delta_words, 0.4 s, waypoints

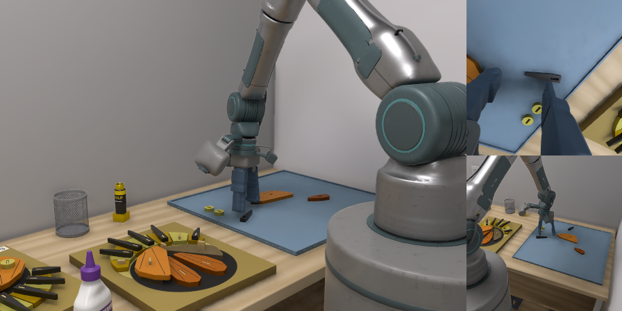R 17 438 1258, -6 99 -10, -44 -11 -89, 72. Base. Camera 472, 0 24 97, 100 0 0

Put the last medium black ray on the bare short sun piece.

R right 8 up 4 near 7 ccw 1 B500500500
